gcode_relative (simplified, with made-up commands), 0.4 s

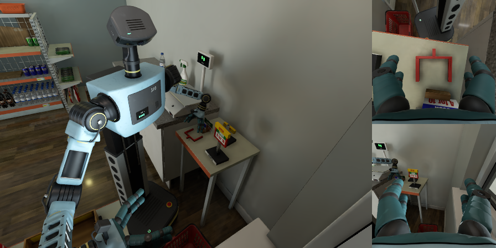R 430 -334 394, 29 95 -7, 96 -29 5, 112, tips 19 -66 131, 19 66 131, -19 66 131, -19 -66 131. L 144 400 92, -15 -42 -89, -94 34 0, 112, tips 19 73 127, 19 -73 127, -19 -72 127, -19 72 127. Base. Camera 606 -491 865, -40 69 -60, 84 54 5

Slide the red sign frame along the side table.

T2 G91 G1 X-3.6 Y-9.7 Z-44.6 A-1.2 B0.5 C-0.1 S111.7
